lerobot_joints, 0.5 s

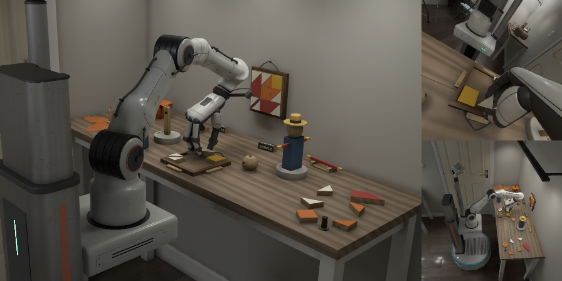R joints -16 44 69 -28 126 161, 566 191 840, 0 0 -100, -98 20 0, 26, tips 20 42 176, 35 90 178, 8 89 177, -15 61 79, -31 59 72. Torso joints 403. Base. Camera -748 -1154 1499, 67 67 -32, 71 -70 3
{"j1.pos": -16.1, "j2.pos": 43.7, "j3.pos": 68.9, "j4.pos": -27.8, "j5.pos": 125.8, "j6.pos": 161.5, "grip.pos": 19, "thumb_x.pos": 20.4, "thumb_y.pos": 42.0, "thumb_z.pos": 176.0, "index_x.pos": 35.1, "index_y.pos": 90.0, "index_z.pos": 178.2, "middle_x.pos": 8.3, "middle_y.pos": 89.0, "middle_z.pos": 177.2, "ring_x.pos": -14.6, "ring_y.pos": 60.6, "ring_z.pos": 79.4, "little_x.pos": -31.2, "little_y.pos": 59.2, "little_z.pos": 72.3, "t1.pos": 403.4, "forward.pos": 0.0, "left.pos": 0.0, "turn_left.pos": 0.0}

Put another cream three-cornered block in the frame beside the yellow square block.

{"j1.pos": -15.2, "j2.pos": 43.9, "j3.pos": 68.8, "j4.pos": -26.3, "j5.pos": 124.6, "j6.pos": 163.2, "grip.pos": 9, "thumb_x.pos": 22.0, "thumb_y.pos": 51.8, "thumb_z.pos": 173.7, "index_x.pos": 33.1, "index_y.pos": 82.1, "index_z.pos": 175.8, "middle_x.pos": 8.7, "middle_y.pos": 86.9, "middle_z.pos": 176.4, "ring_x.pos": -15.0, "ring_y.pos": 61.1, "ring_z.pos": 79.0, "little_x.pos": -30.2, "little_y.pos": 58.6, "little_z.pos": 73.1, "t1.pos": 403.4, "forward.pos": 0.0, "left.pos": 0.0, "turn_left.pos": 0.0}
